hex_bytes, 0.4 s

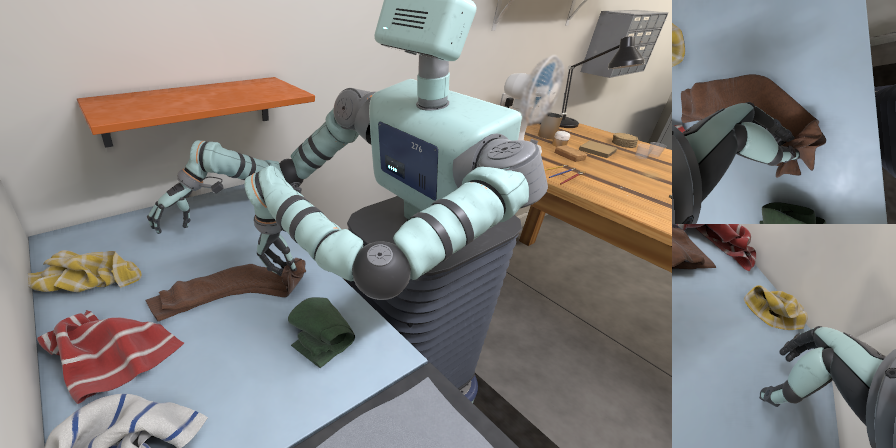R -402 573 871, -10 99 -7, -82 -13 -56, 53, tips 12 7 104, 18 72 105, 3 72 105. L -87 563 702, 59 79 -15, 77 -61 -20, 3, tips 12 -28 106, 19 -43 106, 4 -44 105. Base. Camera 1414, 2 53 85, 100 -3 0

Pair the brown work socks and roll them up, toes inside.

72A7CE7FC7EE80380C57E8008008008008008008008008008057047E159F8087FDFFF800800800800800800800800800800800800
